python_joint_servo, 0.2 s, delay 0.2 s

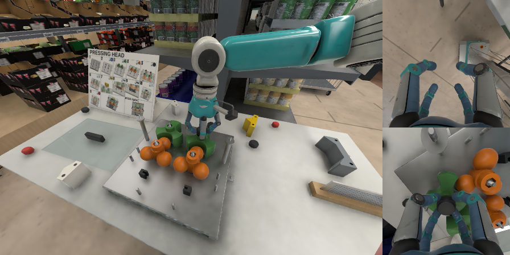R joints 47 42 -64 100 61 -84 0, 410 -193 939, -1 1 -100, 45 90 0, 32, tips 0 -23 123, 24 0 123, 0 22 123, -22 0 123. L joints 21 96 -49 132 -106 63 0, 272 421 1014, 1 0 -100, 67 -74 1, 54, tips 0 34 123, 33 0 123, 0 -34 123, -33 0 123. Torso joints 621. Base. Head -25 42. Camera 152 -35 1222, 67 -31 -67, -42 -91 0
right.servo_j([0.829, 0.730, -1.122, 1.744, 1.068, -1.470, -0.004])
right.gripper.move(0.032)
right.move_thumb(0.000, -0.023, 0.123)
right.move_index(0.024, 0.000, 0.123)
right.move_middle(0.000, 0.022, 0.123)
right.move_ring(-0.022, 0.000, 0.123)
left.servo_j([0.367, 1.671, -0.863, 2.296, -1.847, 1.107, 0.001])
left.gripper.move(0.054)
left.move_thumb(0.000, 0.034, 0.123)
left.move_index(0.033, 0.000, 0.123)
left.move_middle(0.000, -0.034, 0.123)
left.move_ring(-0.033, 0.000, 0.123)
torso.move(0.621)
base.move(0.000, 0.000, 0.000)
head.move(-0.436, 0.731)

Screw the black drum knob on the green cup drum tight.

right.servo_j([0.740, 0.682, -0.997, 1.742, 0.993, -1.560, 0.680])
right.gripper.move(0.013)
right.move_thumb(0.000, -0.004, 0.113)
right.move_index(-0.003, 0.000, 0.108)
right.move_middle(0.000, -0.004, 0.109)
right.move_ring(0.003, 0.000, 0.109)
left.move_thumb(0.000, 0.033, 0.123)
left.move_middle(0.000, -0.033, 0.123)
head.move(-0.434, 0.732)
